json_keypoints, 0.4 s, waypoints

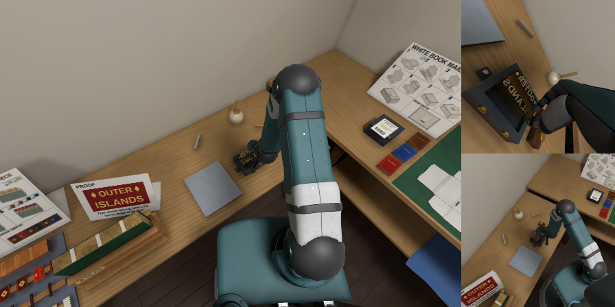R 542 17 69, 19 -34 -92, 86 51 -2, 4, tips 15 34 124, 16 62 125, 7 44 65. Base. Head -2 58. Camera 9 171 923, 53 -2 -85, -3 -100 0
{"arm": {"points": [519.3, 57.8, 179.5, 531.4, 10.7, 69.1, 551.8, 22.8, 68.7], "thumb": [14.9, 34.2, 124.2], "index": [15.6, 61.8, 125.3], "middle": [6.9, 44.0, 64.5]}, "base": [0.0, 0.0, 0.000], "head": [-0.034, 1.011]}

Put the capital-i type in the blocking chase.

{"arm": {"points": [520.7, 58.8, 168.8, 534.3, 12.2, 58.5, 551.5, 22.4, 58.2], "thumb": [15.9, 40.2, 122.6], "index": [16.6, 55.1, 123.5], "middle": [6.8, 44.0, 64.4]}}
